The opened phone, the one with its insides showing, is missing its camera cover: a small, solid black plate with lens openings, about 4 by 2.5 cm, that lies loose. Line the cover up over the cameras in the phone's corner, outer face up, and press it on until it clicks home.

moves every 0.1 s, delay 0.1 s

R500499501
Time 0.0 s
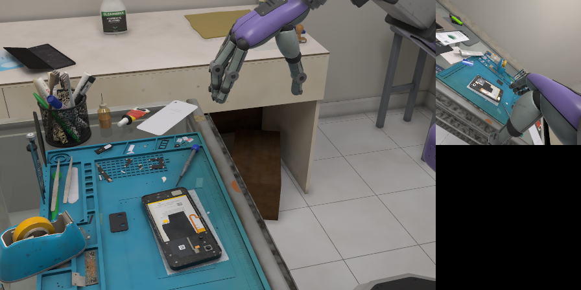C532 R512574406500600500403500475093t515490622i521603619m504605623r487605619l472601598e557538425

Rm500499500
Ri498500500m500485501r500493502l500498501
Ri496500500m500461494r500464501l501481507
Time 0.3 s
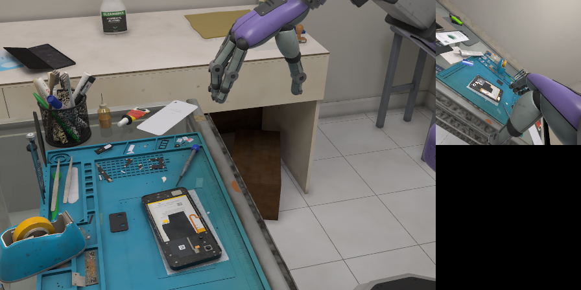C532 R512574406500600500403500475093t515490622i521603619m504604623r487605620l472601598e557538425

Ri495500500m501442477r501442485l504457503
Rm502449466r503439464l509440482
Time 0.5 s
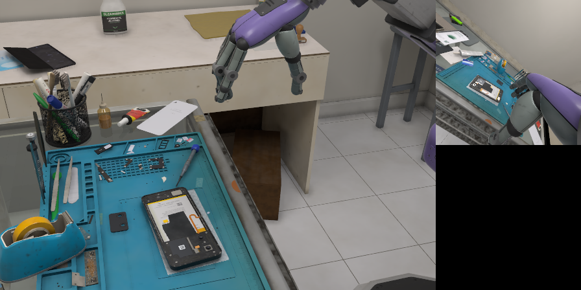C532 R512574406500600500403500475086t515490622i518603619m504578622r487583623l472591603e557538425

Rm502470470r504461462l509451468
Ri499500500r503483472l507474470
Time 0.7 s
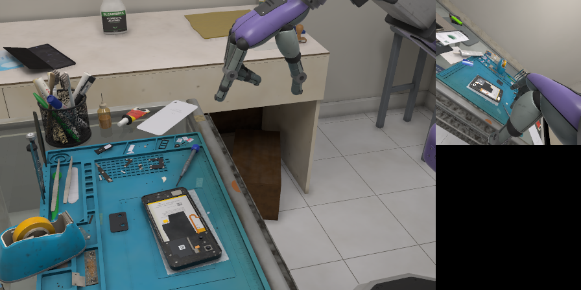C532 R512574406500600500403500475067t515490622i516603619m506540593r490536592l479540588e557538425

Rm501497493l503492483
hold
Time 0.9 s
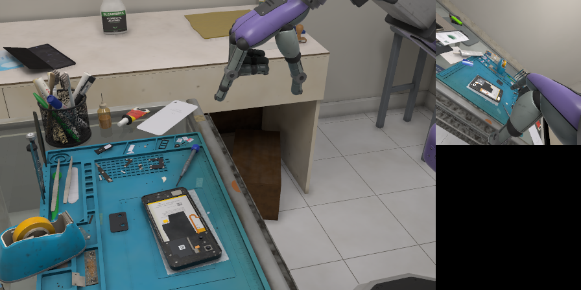C532 R512574406500600500403500475065t515490622i516603619m506537588r491531581l481533573e557538425

R496501500500502500500t500504500i500497501r500500497
R488503498500506500500t500508500i500494502l501500499
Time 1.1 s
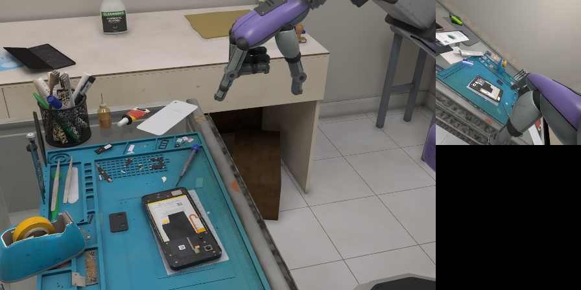C532 R512574406500600500403500475065t515490622i516603619m506537587r491531580l481532572e557538425

R477506494500512500500t500510500i500491503
R468509491500517501500t500510499i499490502
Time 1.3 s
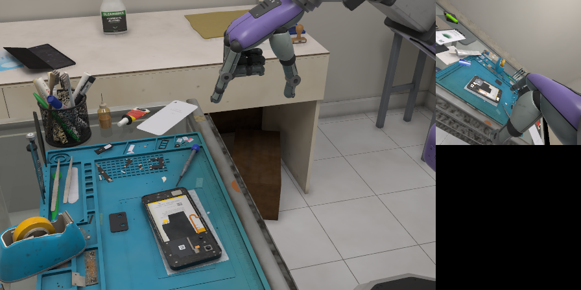C532 R509575405500600500402500480057t515496622i516599620m506537587r491531579l482532571e555538424

R464512490500520501500t500510496i499490497
R464512490500521501500t500511489i500490492
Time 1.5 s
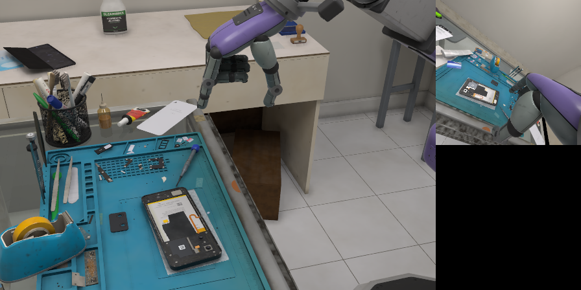C532 R502577403500600500400500492048t515502622i515592621m506537587r491531579l482532571e550539420

R465512491500521501500t500510487i500490486
R467513491500521501500t501510489i501490487
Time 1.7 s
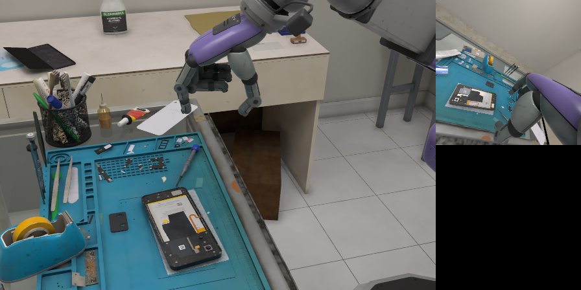C532 R495580401500600500400500506036t515510615i515586616m506537587r491531579l482532571e544541415

R469514492500521501500t501506494i501496493
R470515492500522501500t501505497i501497496
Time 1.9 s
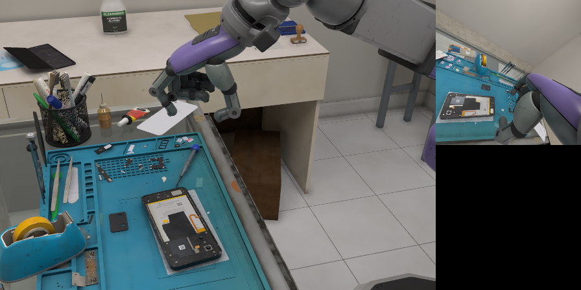C532 R487583399500600500403500524026t516516608i516579607m507537587r491531579l482532571e535543406

R472515493500522501500t500505498i501495498m500499499r500499498l501500499
R474515493501521501500t500501499i500500499m500499500r500500499l501500500
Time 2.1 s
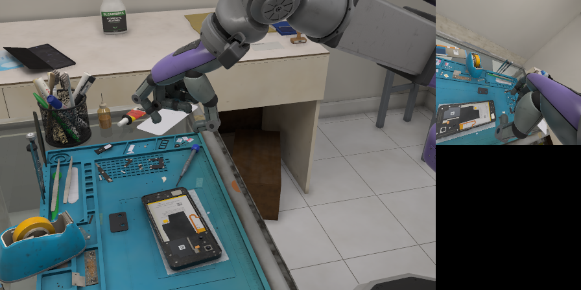C532 R482585397500600500406500535025t516518607i516578606m507537587r491531579l482532571e532545404

R477516494501521501500t500503499i500498499
R478517495500521501500t500499500i500501500m500500501l500500501
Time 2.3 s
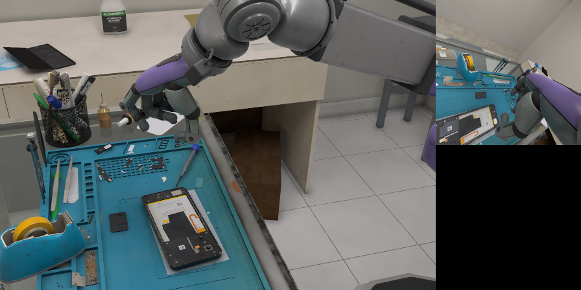C532 R477589396499600501412499548022t516519606i516577605m507536586r491531578l482532570e526547399

R480517496500521500500
R481517496500521500500
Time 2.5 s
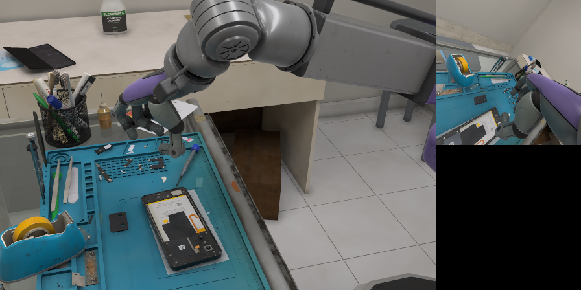C532 R473592395499600501420499560021t516520606i517577605m507536587r491531578l482532570e520550394

R483517496500521501500
R485519496500521501500
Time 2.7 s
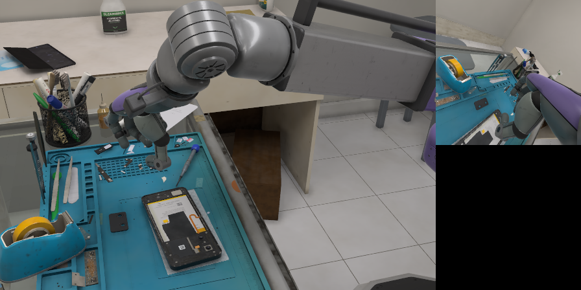C532 R468597393499600501432499574022t516519606i517577605m507536587r491532578l482532571e511554387

R487519497501520500500
R488520497500520500500
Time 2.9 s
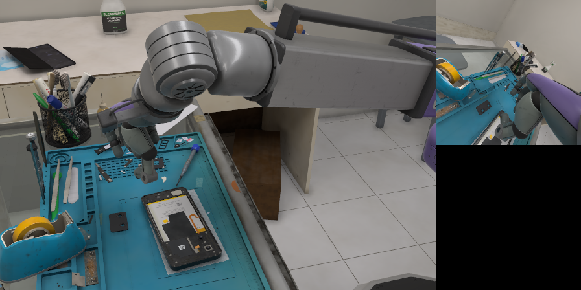C532 R465601393499600502444498583022t516519606i517577605m507536587r491532578l482532571e506558384

R490519498500521500500
R492520499500521500500
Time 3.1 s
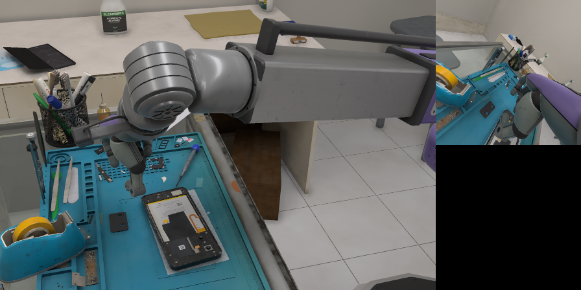C532 R464604392499600502452498588022t516519606i517577605m507536587r491532578l482532571e503559382

R494520499500518500500
R496520500500513500500
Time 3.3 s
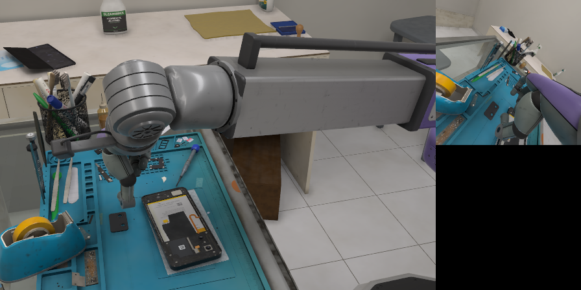C532 R462608391499600502466498594022t516519606i517577605m507536587r491532578l482532571e498563379

R497519501500508500500
R499518501
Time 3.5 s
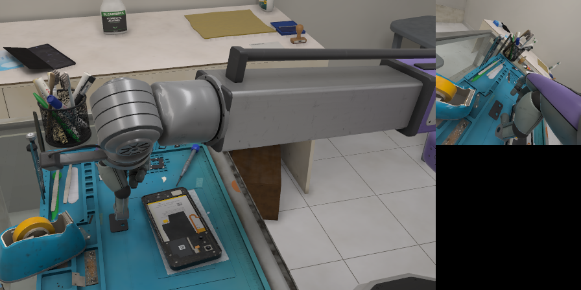C532 R461612391499600502473498596022t516519606i517577605m507536587r491532578l482532571e494566377

R500514501
R500508501
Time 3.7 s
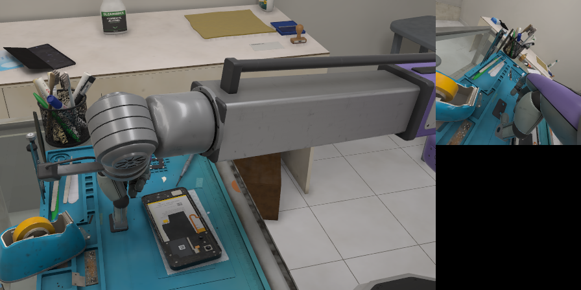C532 R461616391500600502475498597022t516519606i517577605m507536587r491532578l482532571e493570377

R500504501
hold
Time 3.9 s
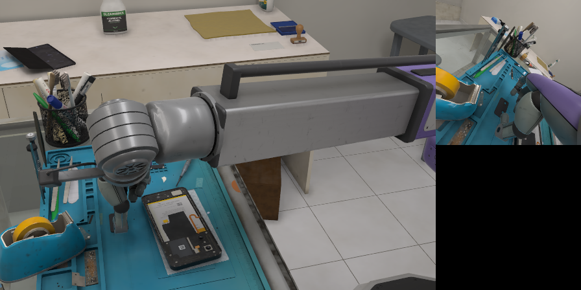C532 R461618391500600502475498597022t516519606i517577605m507536587r491532578l482532571e493572377

R501500501
hold
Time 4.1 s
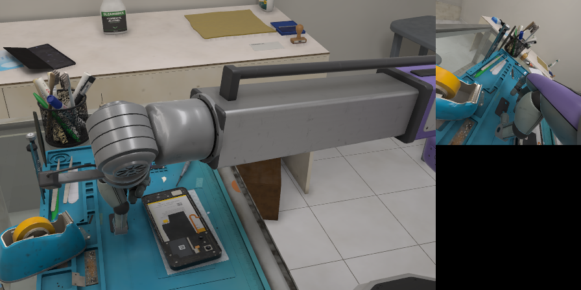C532 R461618391500600502475498597022t516519606i517577605m507536587r491532578l482532571e493572377

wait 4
R501498502
R502497503
hold
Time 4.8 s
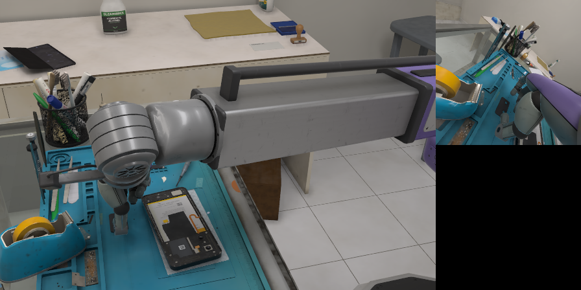C532 R461618391500600502475498597022t516519606i517577605m507536587r491532578l482532571e493572377

R501498502
hold
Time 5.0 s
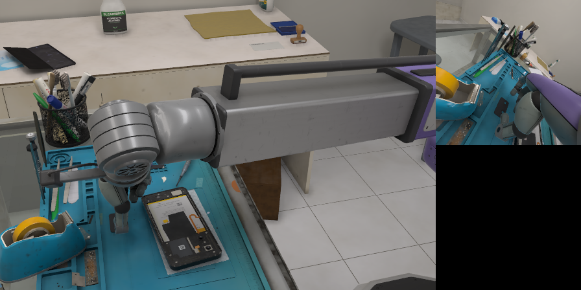C532 R461618392500600502475498597022t516519606i517577605m507536587r491532578l482532571e493572377

hold
R501500501
R501505501
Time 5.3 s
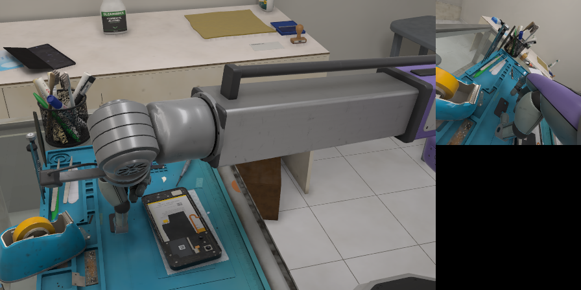C532 R461618392500600502475498597022t516519606i517577605m507536587r491532578l482532571e493572377

R501509500500500501500
R501510500
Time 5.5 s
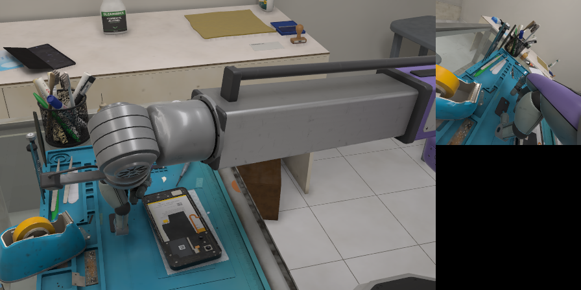C532 R461620391499600502475498597022t516519606i517577605m507536587r491532578l482532571e493574377

R501508501
R501505501
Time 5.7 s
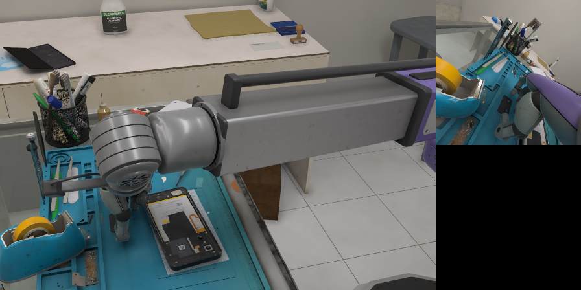C532 R461622391499600502475498597022t516519606i517577605m507536587r491532578l482532571e494575377

R501503501
R501502501
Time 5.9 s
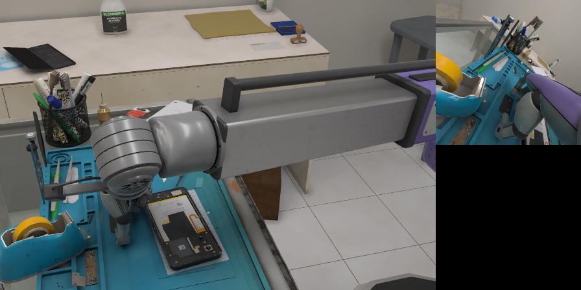C532 R461623391499600502475498597022t516519606i517577605m507536587r491532578l482532571e494576377

R501502502
R501503502
hold
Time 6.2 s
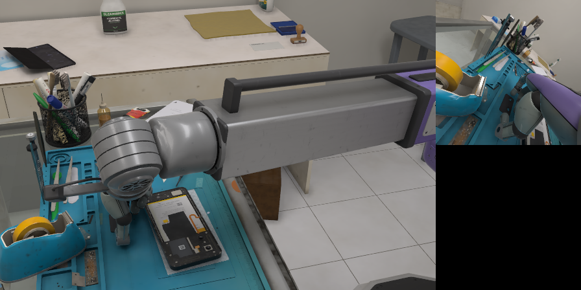C532 R461623391499600502475498597022t517519606i517577605m507536587r491532578l482532571e494577377

hold
R501502502t500503499i500497500
Rt500504498i500495500
Rt500504498
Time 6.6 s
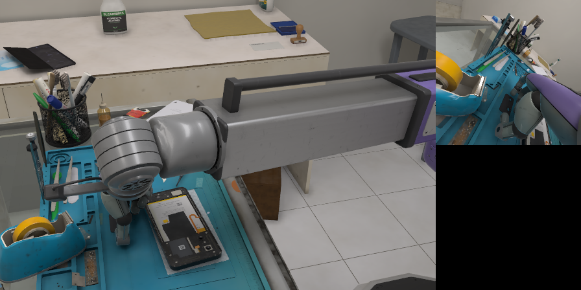C532 R461623391499600502475498597022t517519606i517576605m507536587r491532578l482532571e494577377

R500501502t500505499i500495500
Rt500501500i501495500
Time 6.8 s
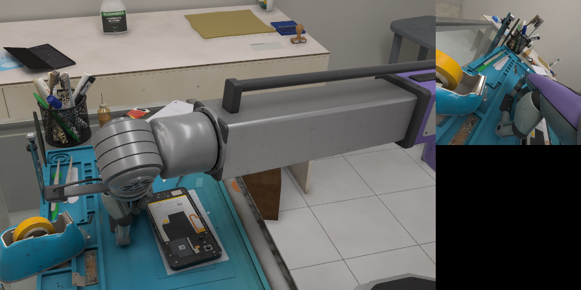C532 R461623391499600502475498597017t517522604i517573605m507536587r491532578l482532571e494577377

Rt500499500
R501502501t500501500i500499500
Rt500504499i500497499m500500498r500499498l501500499
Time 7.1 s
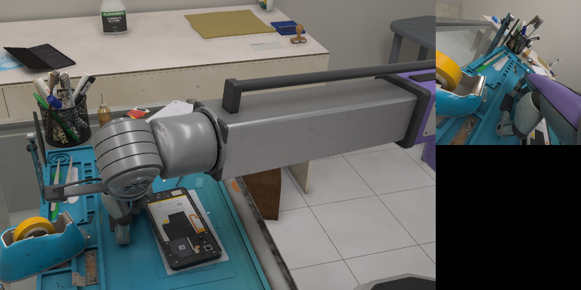C532 R461623391499600502475497597017t517522604i517571605m507536587r491532578l482532571e494577377

Rm500498496r500499496l502499497
R500502501m500498496l502499496
Rm500498496r500499496l502499496
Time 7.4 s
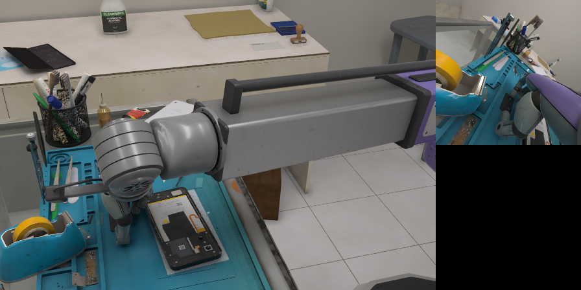C532 R461623391499600502475497597016t517523604i517572605m507536585r492531577l482532569e494577377

Rm500498496r500499496l501500497
hold
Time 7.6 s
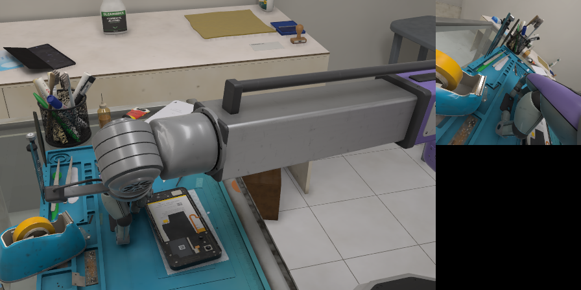C532 R461623391499600502475497597015t517523604i517572605m507534581r492530574l483531565e494577377

Rm500499496r500499496l501500498
hold
R500499501m500500497r500499496l501500498
hold
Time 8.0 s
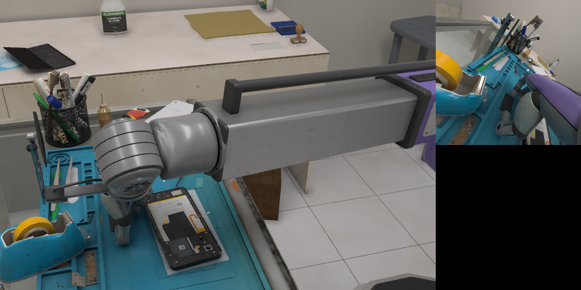C532 R461623391499600502475497597015t517523604i517572605m507533578r492529571l483530563e494577377

hold
R501499502
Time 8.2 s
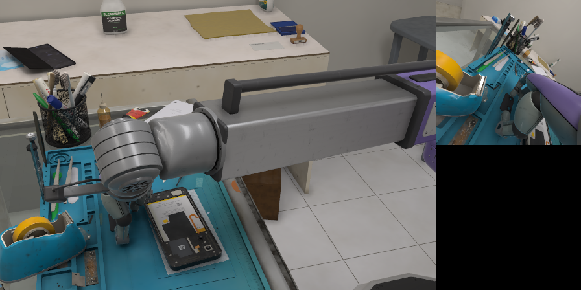C532 R461623391499600502475498597015t517523604i517572605m507533577r492529570l483530562e494577377

R501497502
R501493501
R501490501
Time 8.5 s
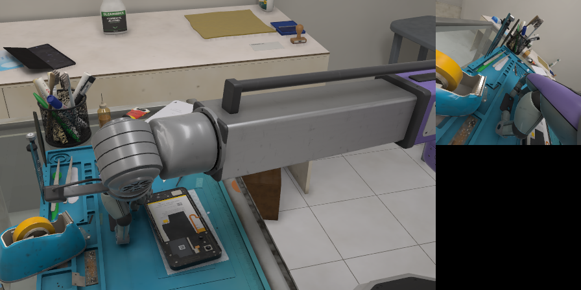C532 R461623391499600502475498597015t517523604i517572605m507533577r492529570l483530562e494577377

R501489501m500500499r500500498
R501490502
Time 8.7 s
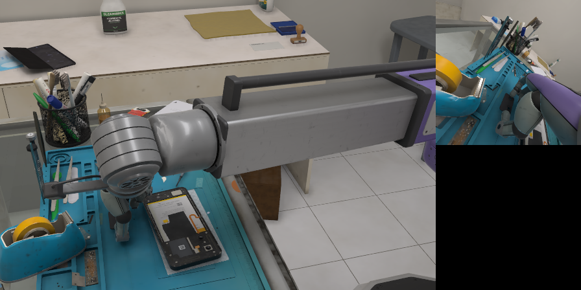C532 R461621391499600502475498597015t517523604i517572605m507533577r492529570l483530562e494575377

R500492501
R500494501i501496498
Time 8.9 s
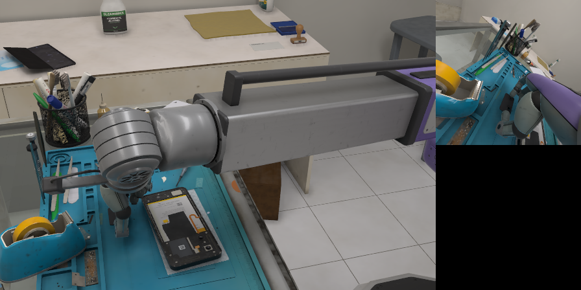C532 R461620391499600502475498597015t517523604i517572605m507533576r492529569l483530562e494574377

hold
hold
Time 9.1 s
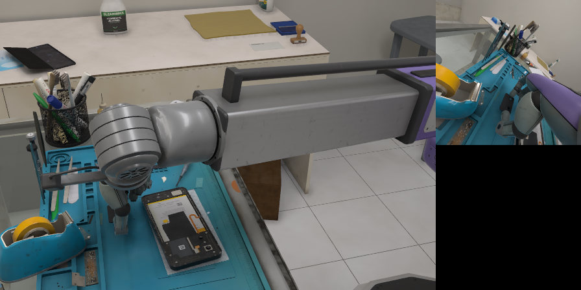C532 R461618391499600502475498597015t517523604i517572605m507533576r492529569l483530561e494573377

hold
R508497499500499500500
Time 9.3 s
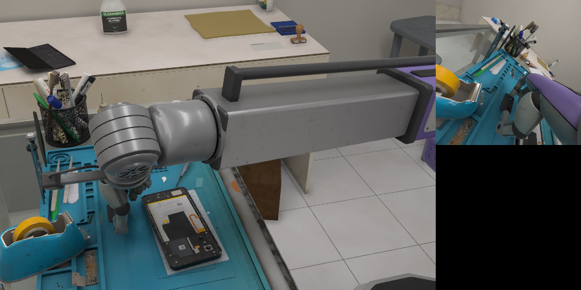C532 R461618391499600502475498597015t517523604i517572605m507533576r492529569l483530561e494573377

R516495495500498501500
R527493490499497502500
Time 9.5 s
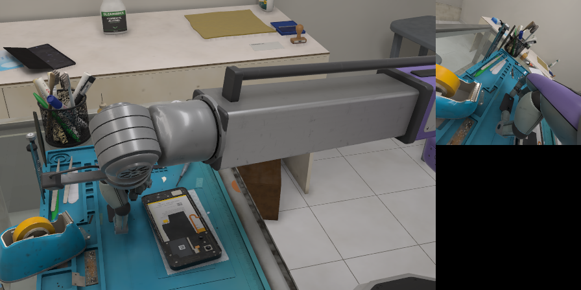C532 R462618391499600502475498597015t517523604i517572605m507533576r492529569l483530561e494572377

R534493487499497502500
R538494485499496501500
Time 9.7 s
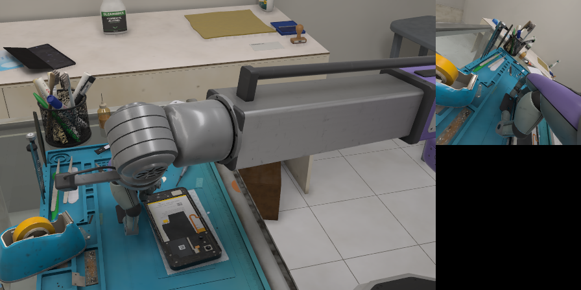C532 R468617388497600502472498596015t517523604i517572605m507533576r492529569l483530561e504571375

R538495484499496501500
R538497484499496501500
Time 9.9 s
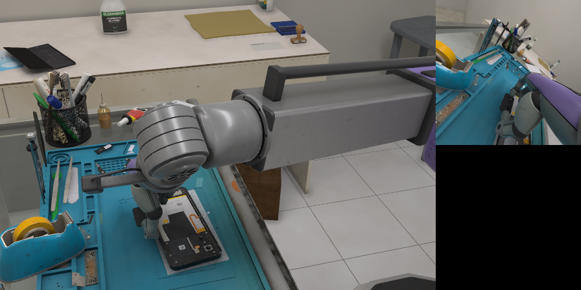C532 R475616385496600501469498595015t517523604i517572605m507533576r492529569l483530561e512571373

R537498485499496502500
R534500487499496502500
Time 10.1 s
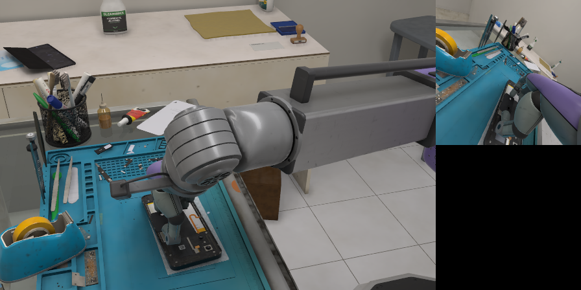C532 R481616382495600501468498595015t517523604i517572605m507533576r492529569l483530561e516571372

R527502490499497501500
R519504493500498500500
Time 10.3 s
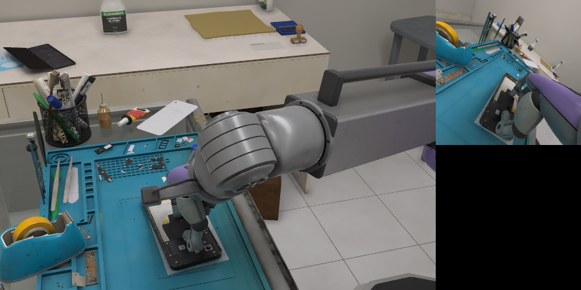C532 R488616379494600500465498594015t517523604i517572605m507533576r492529569l483530561e523571370

R512506496500499500500
R506505498
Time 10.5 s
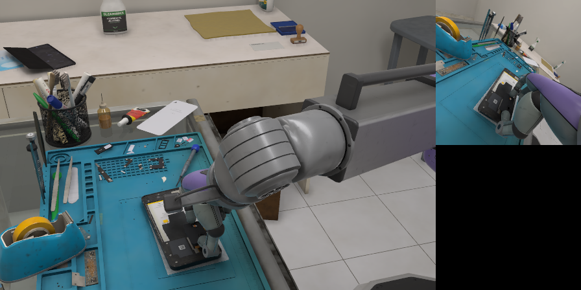C532 R492617377493600500464498593015t517523604i517572605m507533576r492529569l483530561e528572369

R502504500
R500502501
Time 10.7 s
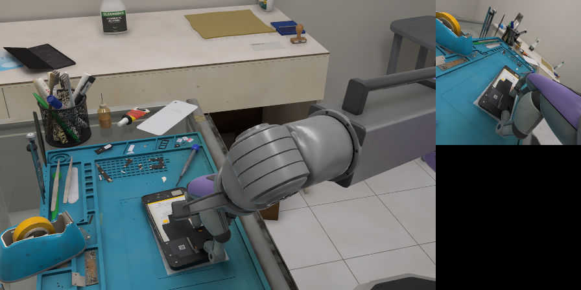C532 R493618377493600500463498593015t517523604i517572605m507533576r492529569l483530561e529573369

hold
hold
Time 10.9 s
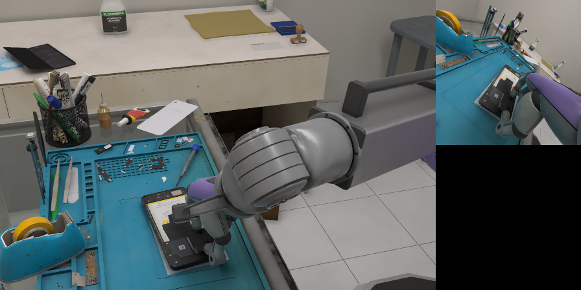C532 R493619377493600500463498593015t517523604i517572605m507533576r492529569l483530561e529574369

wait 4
R501500501
R501501501499501500500
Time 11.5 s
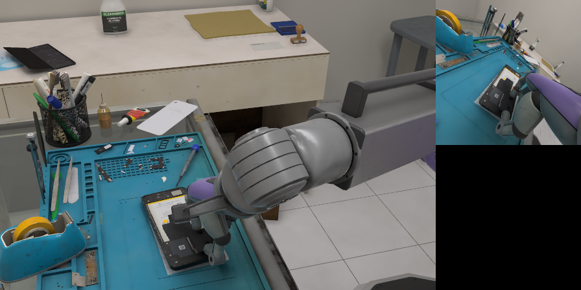C532 R493619377493600500463498593015t517523604i517572605m507533576r492529569l483530561e529574369

R501501501
R500501501
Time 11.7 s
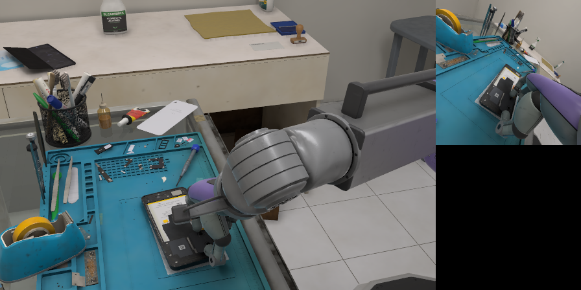C532 R493619377493600499464498593015t517523604i517572605m507533576r492529569l483530561e529574369

R500501501
R501501501
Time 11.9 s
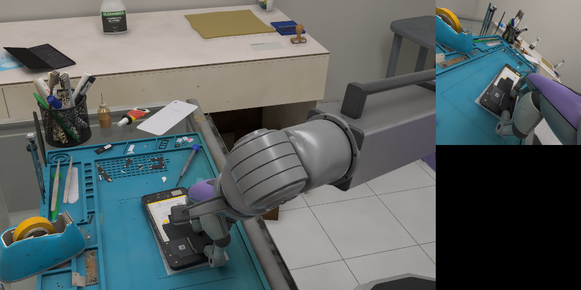C532 R493620377493600499464499593015t517523604i517572605m507533576r492529569l483530561e529574369

R501501502
hold
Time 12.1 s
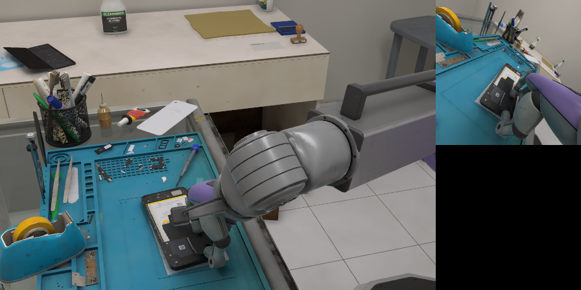C532 R493620377493600499464499593015t517523604i517572605m507533576r492529569l483530561e529575369

hold
hold
Rt500502500i500498500r500500499
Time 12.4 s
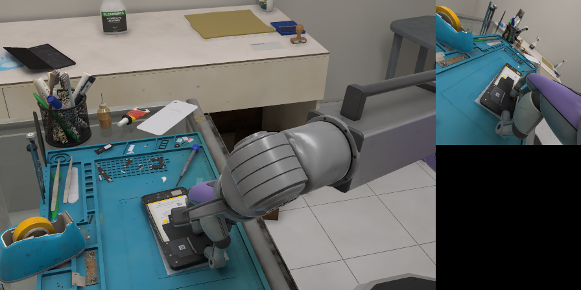C532 R493620377493600499464499593015t517523605i517572605m507533576r492529569l483530561e529575369

Rt500500499i500500501r500500501l500500501
Rt500499500i500501500r499500500l499500500
Rr500500499l500500499
